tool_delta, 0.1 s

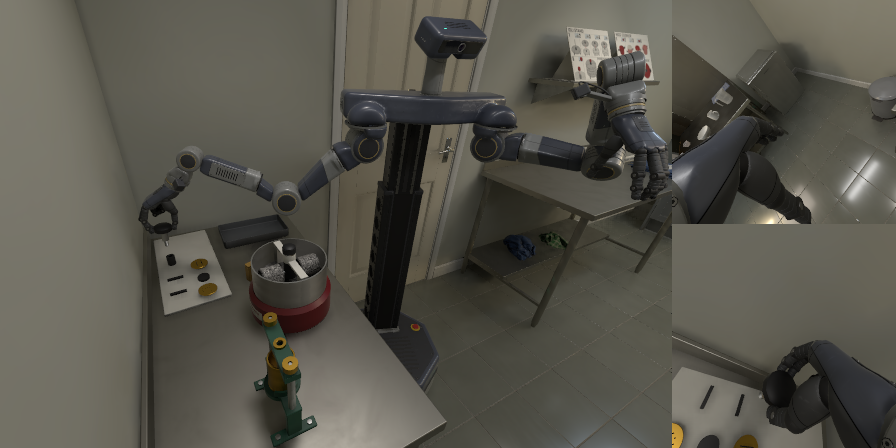R -516 515 851, 0 100 0, -96 0 -29, 45, tips 15 17 124, 24 77 125, 6 76 125, -10 42 56, -22 41 51. L 606 236 637, 0 100 0, -12 0 99, 96, tips 15 12 123, 21 -106 124, 4 -106 125, -13 -107 122, -28 -104 102. Base. Camera 734, 2 49 87, 100 -4 0

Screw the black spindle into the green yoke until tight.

R546485476500500486485t501518497i499491499m500492498r500500500l501499501 L500500500500500500500 B500500500
